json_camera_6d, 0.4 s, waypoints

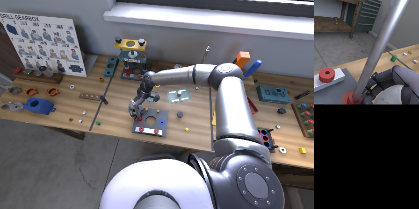R -92 62 625, 15 80 58, -95 27 -13, 6, tips 11 30 103, 19 54 105, 4 43 100, -8 36 46. Base. Head -6 63. Camera 616, 0 -45 -89
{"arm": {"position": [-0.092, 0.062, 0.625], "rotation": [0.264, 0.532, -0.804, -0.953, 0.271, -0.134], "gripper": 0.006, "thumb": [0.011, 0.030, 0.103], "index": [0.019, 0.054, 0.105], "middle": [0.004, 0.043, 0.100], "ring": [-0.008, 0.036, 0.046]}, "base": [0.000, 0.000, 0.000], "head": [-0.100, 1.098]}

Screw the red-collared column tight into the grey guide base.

{"arm": {"position": [-0.092, 0.066, 0.622], "rotation": [0.266, 0.527, -0.807, -0.952, 0.274, -0.135], "gripper": 0.016, "thumb": [0.011, 0.023, 0.103], "index": [0.019, 0.060, 0.105], "middle": [0.005, 0.051, 0.102], "ring": [-0.008, 0.035, 0.047]}, "base": [0.000, 0.000, 0.000], "head": [-0.099, 1.096]}
